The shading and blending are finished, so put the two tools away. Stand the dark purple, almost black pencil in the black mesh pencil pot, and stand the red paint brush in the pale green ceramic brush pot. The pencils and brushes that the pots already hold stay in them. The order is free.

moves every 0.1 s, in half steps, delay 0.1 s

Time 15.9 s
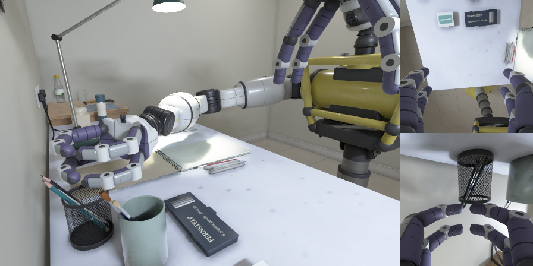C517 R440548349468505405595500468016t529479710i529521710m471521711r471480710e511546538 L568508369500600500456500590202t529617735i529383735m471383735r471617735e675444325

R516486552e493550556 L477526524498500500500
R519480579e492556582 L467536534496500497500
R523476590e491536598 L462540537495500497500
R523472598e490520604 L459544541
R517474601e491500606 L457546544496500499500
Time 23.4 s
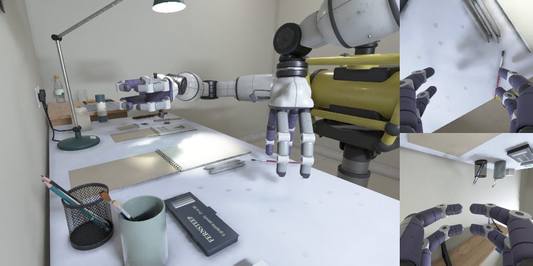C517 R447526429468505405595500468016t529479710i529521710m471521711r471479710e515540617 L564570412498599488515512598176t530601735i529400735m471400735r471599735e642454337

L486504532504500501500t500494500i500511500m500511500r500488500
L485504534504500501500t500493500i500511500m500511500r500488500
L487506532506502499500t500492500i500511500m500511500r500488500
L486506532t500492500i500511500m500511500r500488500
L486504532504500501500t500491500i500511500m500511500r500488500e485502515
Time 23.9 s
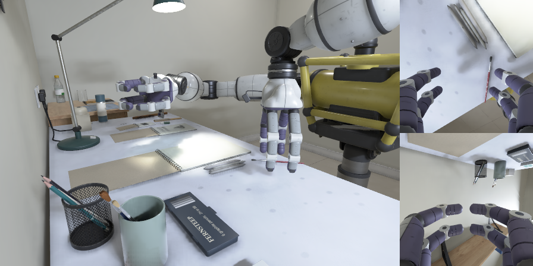C517 R446526429468505405595500468016t529479710i529521710m471521711r471479710e515540617 L560571420499600492516508598147t530590735i529417735m471417735r471580735e636456341

L487502534504500501500t500491500i500511500m500511500r500488500e485500515
L488502530506502501500t500490500i500511500m500511500r500488500e485504513
L486504528506502499500t500490500i500512500m500512500r500488500
L488506528t500490500i500512500m500512500r500488500
L488506528504500501500t500491500i500512500m500512500r500488500
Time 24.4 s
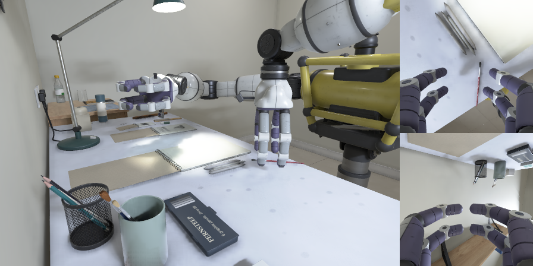C517 R447526429468505405595500468016t529479710i529521710m471521711r471479710e515540617 L557572429500600495517505598114t530574735i529435735m471435735r471561735e632457345

L489504524504500501500t500489500i500512500m500512500r500488497
L491504523504500501500t500488500i500512497m500512497r500488490
L492506521504502501500t500488500i500512489m500512489r500488483
L492508521504502501500t500488500i500511484m500511484r500488480
L491508516t500488494i500512480m500512480r500490487
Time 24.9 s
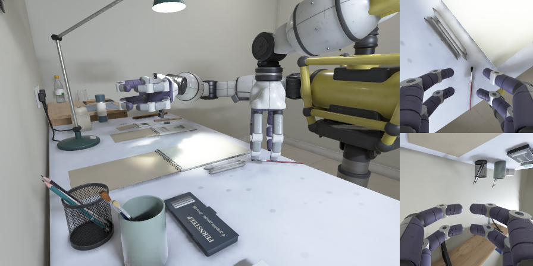C517 R447526429468505405595500468016t529479710i529521710m471521711r471479710e515540617 L554573435500600498518502598075t530556735i529456727m471456727r471540720e627459348

L493510515t500488486i500511487m500511487r500490494
L495510513502500500500t500489482i500510493m500510493r500490498
L496512509t500489483i500509498m500509498r500489499
L497512505502500500500t500491490i500511500m500511500r500495500e495502503
L499512504t500493495i500505500m500505500r500496500e498500502
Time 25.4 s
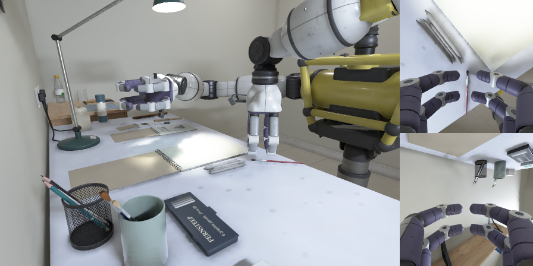C517 R447526429468505405595500468016t529479710i529521710m471521711r471479710e515540617 L553576439500600499518501598037t530535713i529473711m471472711r471524710e624462350

Lt500494499i500505500m500505500
Lt500494500
Lt500494500
L500500500t500494500
L500502500t500499500
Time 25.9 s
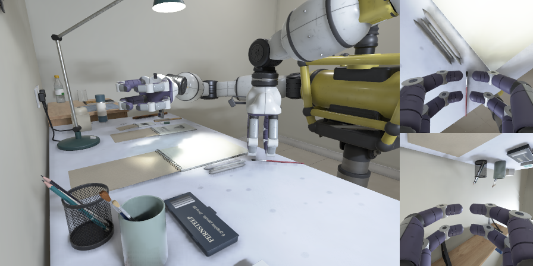C517 R447526429468505405595500468016t529479710i529521710m471521711r471479710e515540617 L553577439500600500518500598021t530525711i529479711m471479711r471521710e624462350

L500514500t500499498i500504498m500504498r500496498
L502528500t500500499i500500499m500500499r500500501
L502534498t500497499i500502499m500502499r500498499
L502532498t500498501i500498501m500498501r500502501
L500524500
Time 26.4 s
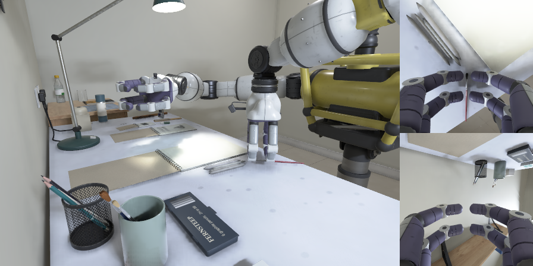C517 R447526429468505405595500468016t529479710i529521710m471521711r471479710e516540617 L553583439500600500518500598016t530522709i529481709m471481709r471520710e622464350

L500516500
L500508500
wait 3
Lt500495501i500504501m500504501r500496501
hold
Lt500495500i500505500m500505500r500495500
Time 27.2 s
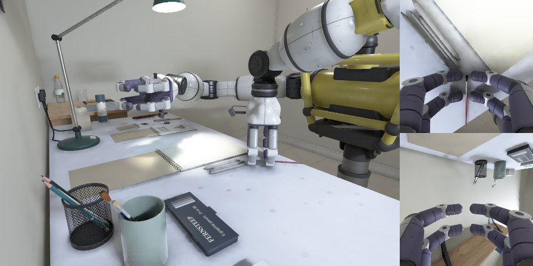C517 R447526429468505405595500468016t529479710i529521710m471521711r471479710e515540617 L553585439500600500518500598014t530520710i529480710m471480710r471520710e621465350

Lt500496500i500505500m500505500r500495500
Li500505500m500505500r500495500
Lt500497500i500505500m500505500r500495500
Lt500496500i500505500m500505500r500495500
hold
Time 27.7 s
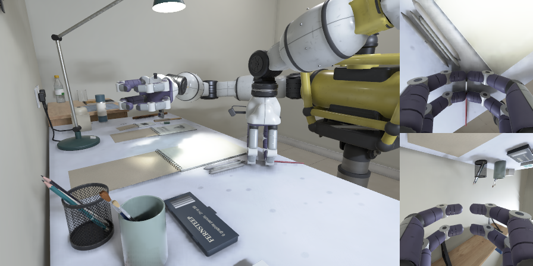C517 R447526429468505405595500468016t529479710i529521710m471521711r471479710e516540617 L553585439500600500518500598000t530513710i529488710m471488710r471512710e622465350

Lt500501499i500501499m500501499r500499499
Lt500500498i500503497m500503497r500497497
Lt500499498i500504497m500504497r500496497
Lm500504498r500496498
hold
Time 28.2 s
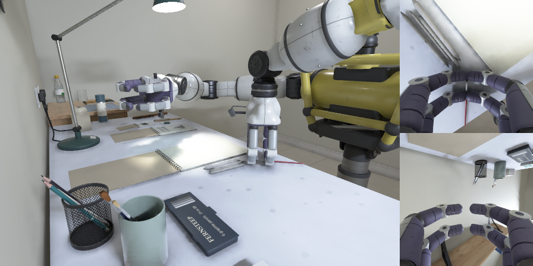C517 R447526429468505405595500468016t529479710i529521710m471521711r471479710e516540617 L553586439500600500518500598000t530512709i529490710m471489710r471512710e621465350

hold
L502496500
L502486500
L500476498e510486500
L500468498e512484502
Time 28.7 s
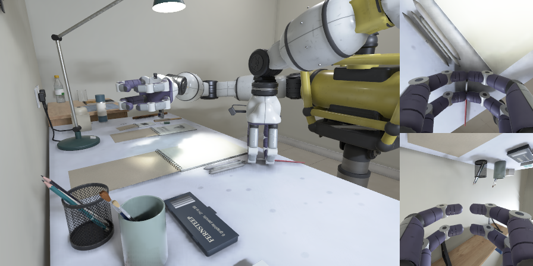C517 R447526429468505405595500468016t529479710i529521710m471521711r471479710e515540617 L553584439500600500518500598000t530512709i529490710m471489710r471512710e622465350

L498460498e512484500
L495456497e513486498
L491458492e511486498
L492464488e509490498
L493478493e506494499
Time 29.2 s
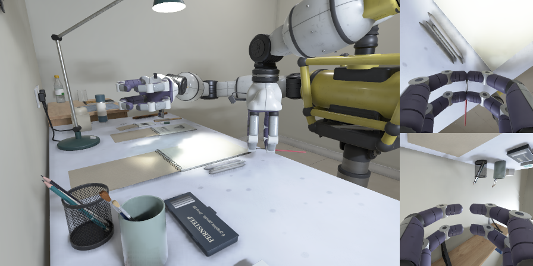C517 R447526429468505405595500468016t529479710i529521710m471521711r471479710e515540617 L552573438500600500518500598000t530512709i529490710m471489710r471512710e625461349

L498494498e502500500
Le500500502
hold
L498496498
L488486479502502509500
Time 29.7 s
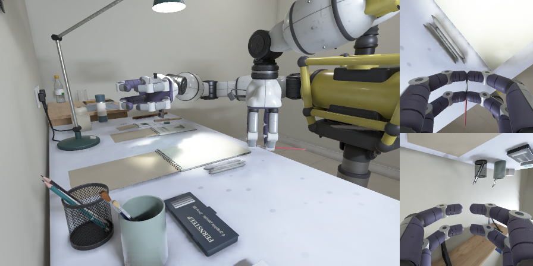C517 R447526429468505405595500468016t529479710i529521710m471521711r471479710e515540617 L552571437500600500518500598000t530512709i529490710m471489710r471512710e626460349

L474474458505502517500
L462460437507502524500
L451452427509502528500e567494428
L449450420508502530500e574498427
L451448419508502532500e576504427
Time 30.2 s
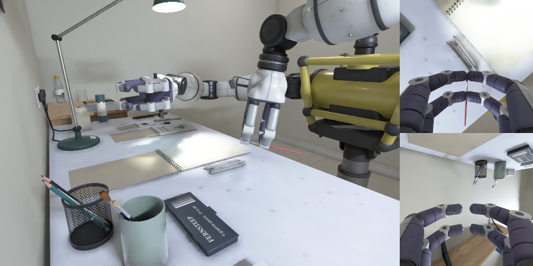C517 R447526429468505405595500468016t529479710i529521710m471521711r471479710e515540617 L542562423482598505520499598000t530512709i529490710m471489710r471512710e636459338

L449450418507502534500e576514425
L445448418509502535500e573520429
L447448418507502534500
L447450418507502534500
L449452420507502534500
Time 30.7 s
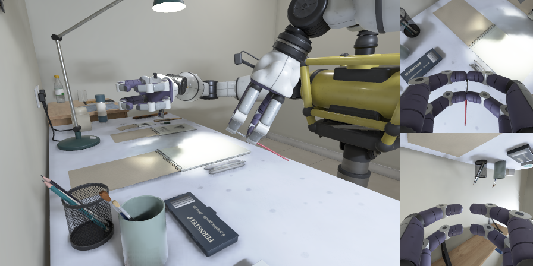C517 R447526429468505405595500468016t529479710i529521710m471521711r471479710e515540617 L526548402454588513523497597000t530512709i529490710m471489710r471512710e655463319

R500500500 L447450418507502534500e560538445
L445450418509502535500e557540450
L445450418509502535500e553546451
L445452416509500535500e548550454
L445452418509500536500e543550460
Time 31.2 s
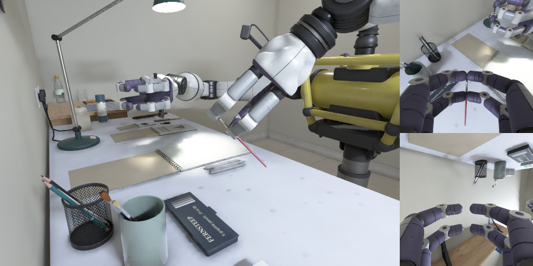C517 R447526429468505405595500468016t529479710i529521710m471521711r471479710e515540618 L511534381432570521526497596000t530512709i529490710m471489710r471512710e669474305

L445452420509502536500e538552463
L445454418507502534500
L443452417509500536500
L443452419509500536500
L443454417509502536500
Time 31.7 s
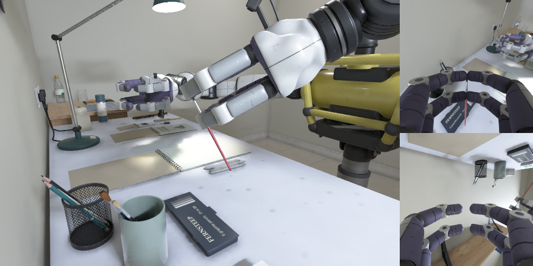C517 R447526429468505405595500468016t529479710i529521710m471521711r471479710e516540617 L496520361415546527529498596000t530512709i529490710m471489710r471512710e677487296

L441454417509502536500
L443462417509500536500e489574484
L443470419509500536500e482574488
L451488429508500530500e484578491
L459504441507500526500e481590492
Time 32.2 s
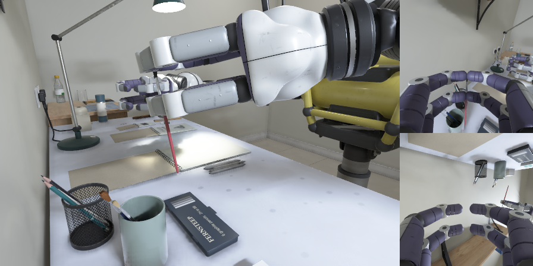C517 R447526429468505405595500468016t529479710i529521710m471521711r471479710e515540617 L481508340407518532532500595000t530512709i529490710m471489710r471512710e675506292

L470522457506498522500e485588495
L481534474505498515500e493576496
L492532490
L496512497
L500504502502498502500
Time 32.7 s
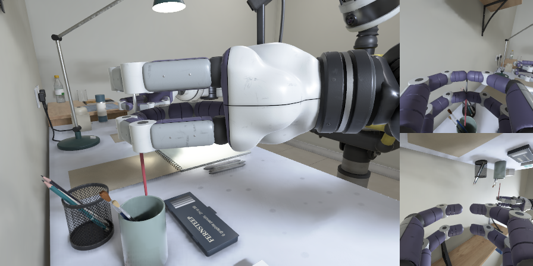C517 R446526429468505405595500468016t529479710i529521710m471521711r471479710e515540617 L476513332406506533533500595000t530512709i529490710m471489710r471512710e671525291

hold
hold
hold
hold
L502518498
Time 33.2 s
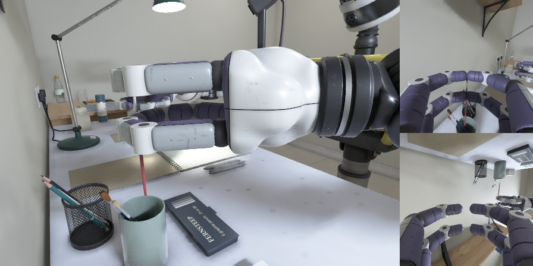C517 R447526429468505405595500468016t529479710i529521710m471521711r471479710e515540617 L476514332405505532532500595000t530512709i529490710m471489710r471512710e671526290

L505536497
L505556497
L504566499
L502572498
L502572498
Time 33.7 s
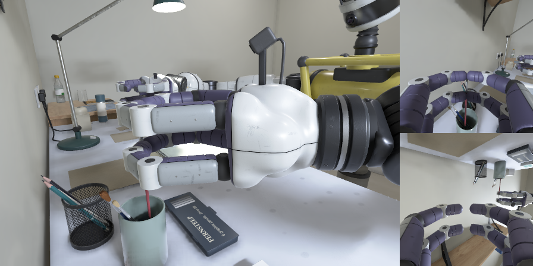C517 R447526429468505405595500468016t529479710i529521710m471521711r471479710e515540617 L477526332405505532532500595000t530512709i529490710m471489710r471512710e672533290

L502564498
L504560501
L502548498
L502544500
L500534500
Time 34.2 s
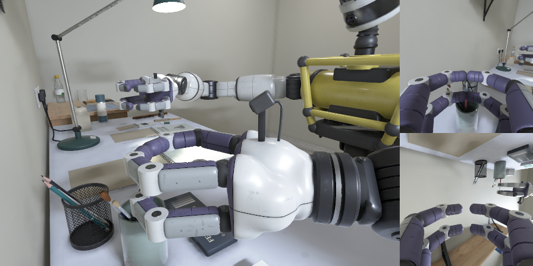C517 R447526429468505405595500468016t529479710i529521710m471521711r471479710e515540617 L477541331405505532532500595000t530512709i529490710m471489710r471512710e674546290

L500524500
L500514500
hold
L500500500
hold
Li500502499m500503499r500497499
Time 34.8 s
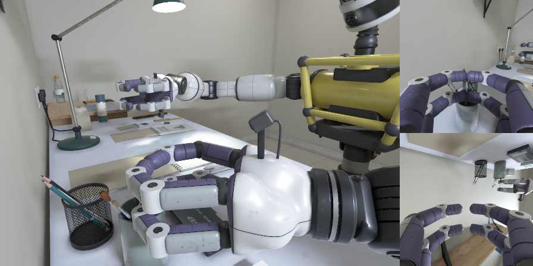C517 R447526429468505405595500468016t529479710i529521710m471521711r471479710e515540617 L477546331405505532532500595000t530512709i529490710m471489710r471512710e674551291

Lt500499500i500501500m500501500r500499500
Lt500501500i500499500m500499500r500501500
Lt500503500i500497500m500497500r500503500
Lt500507500i500492500m500493500r500507500
Lt500507500i500491500m500492500r500508500
hold
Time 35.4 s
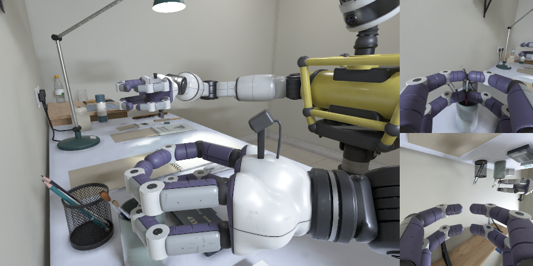C517 R447526429468505405595500468016t529479710i529521710m471521711r471479710e515540617 L477546331405505532532500595008t530518710i529484710m471484710r471517710e674551291

Lt500502501i500496501
hold
Lm500499500
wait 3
L524494493t500512500i500488500m500488500r500512500
L552486484t500513500i500487500m500487500r500513500e550484483
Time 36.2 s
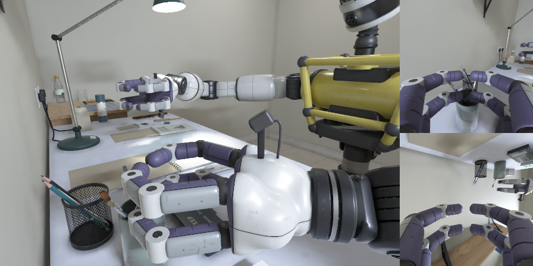C517 R447526429468505405595500468016t529479710i529521710m471521711r471479710e515540617 L477546331405505532532500595016t530521711i529479711m471479710r471521710e674551291

L579478473e574482478
L589474471e588488479
L590478469e587496483
R500500500 L587476470e582502488
L576480476t500499500e573504492
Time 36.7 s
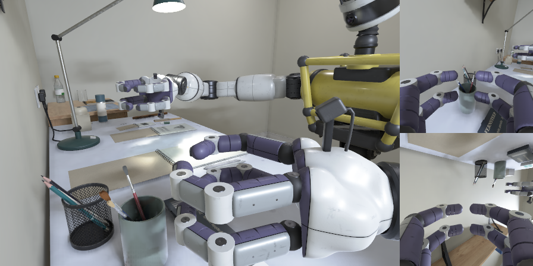C517 R446526429468505405595500468016t529479710i529521710m471521711r471479710e515540617 L497541324405505531531500595042t530534711i529466711m471466710r471534710e694546286

L563482482e560504496
L548488485e543508498
L537490487e537506499
L520496494
hold
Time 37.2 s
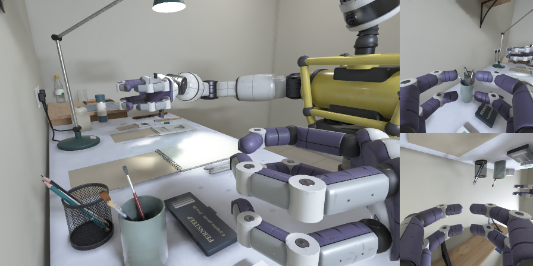C517 R447526429468505405595500468016t529479710i529521710m471521711r471479710e516540617 L512536319405505531531500595042t530533711i529466711m471466710r471534710e709545284

hold
hold
hold
hold
hold
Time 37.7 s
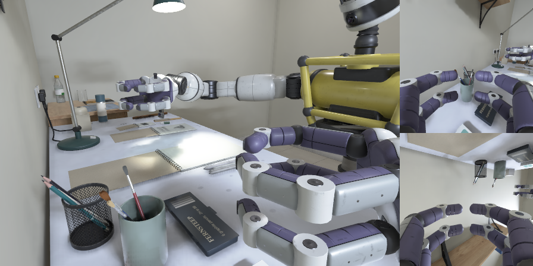C517 R447526429468505405595500468016t529479710i529521710m471521711r471479710e516540617 L513536319405505532532500595042t530533711i529466711m471466710r471534710e710546284

hold
hold
hold
hold
hold
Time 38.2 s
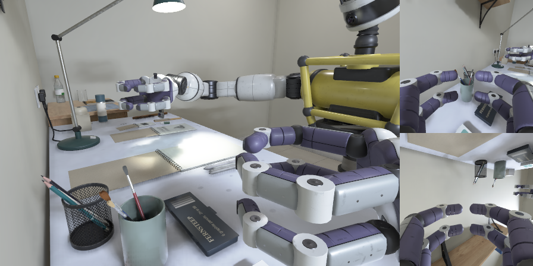C517 R447526429468505405595500468016t529479710i529521710m471521711r471479710e515540617 L513536319405505532532500595042t530533711i529466711m471466710r471534710e710546284

hold
hold
hold
hold
hold
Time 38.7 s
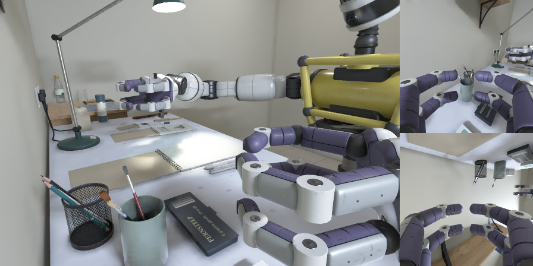C517 R447526429468505405595500468016t529479710i529521710m471521711r471479710e515540617 L513536319405505532532500595042t530533711i529466711m471466710r471534710e710546284

done
